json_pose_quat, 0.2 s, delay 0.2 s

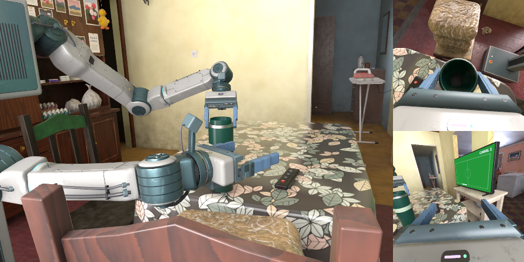R 786 93 273, 50 87 0, 87 -50 0, 110. L 590 470 245, 14 -55 -82, -97 -26 0, 86. Camera 927 -467 454, -41 89 -22, 91 41 -6
{"right": {"position": [0.786, 0.093, 0.273], "rotation": [0.353, -0.612, -0.355, -0.612], "gripper": 0.110}, "left": {"position": [0.590, 0.470, 0.245], "rotation": [0.185, 0.757, -0.580, 0.237], "gripper": 0.086}}

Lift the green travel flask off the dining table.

{"right": {"position": [0.785, 0.093, 0.273]}, "left": {"position": [0.630, 0.442, 0.286], "rotation": [0.185, 0.748, -0.591, 0.239], "gripper": 0.076}}
